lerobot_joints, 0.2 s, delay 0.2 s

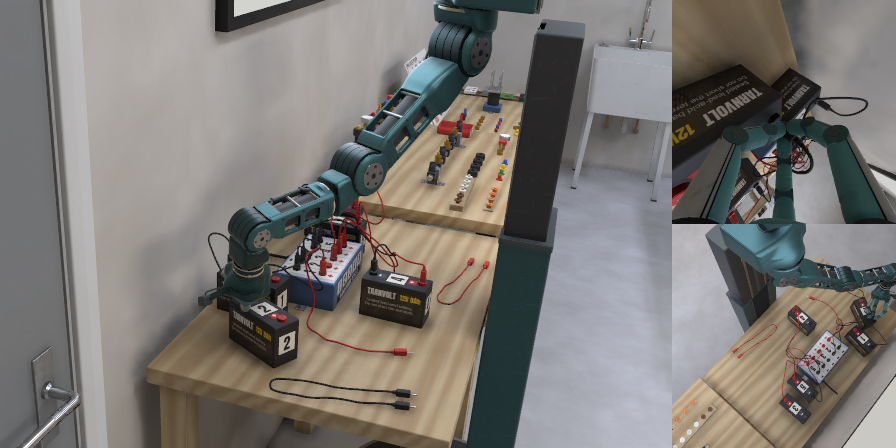R joints -58 44 38 -11 -88 126, 416 310 124, 33 -73 -60, 22 -57 80, 6, tips 0 -7 150, 11 7 151, -12 7 151. Torso joints 774. Base. Camera -135 1632 888, 25 -89 -39, -95 -29 6
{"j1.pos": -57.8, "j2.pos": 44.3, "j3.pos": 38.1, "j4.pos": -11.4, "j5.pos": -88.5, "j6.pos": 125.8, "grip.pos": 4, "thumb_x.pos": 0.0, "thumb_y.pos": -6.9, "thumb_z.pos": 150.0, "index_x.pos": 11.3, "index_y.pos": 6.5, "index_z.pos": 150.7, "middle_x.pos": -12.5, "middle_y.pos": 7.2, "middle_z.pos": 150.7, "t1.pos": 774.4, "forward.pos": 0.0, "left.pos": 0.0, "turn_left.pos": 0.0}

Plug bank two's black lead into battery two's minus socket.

{"j1.pos": -57.7, "j2.pos": 44.1, "j3.pos": 38.8, "j4.pos": -11.3, "j5.pos": -89.0, "j6.pos": 125.6, "grip.pos": 5, "thumb_x.pos": 0.0, "thumb_y.pos": -8.1, "thumb_z.pos": 150.1, "index_x.pos": 12.4, "index_y.pos": 6.6, "index_z.pos": 150.8, "middle_x.pos": -13.6, "middle_y.pos": 7.3, "middle_z.pos": 150.7, "t1.pos": 774.2, "forward.pos": 0.0, "left.pos": 0.0, "turn_left.pos": 0.0}
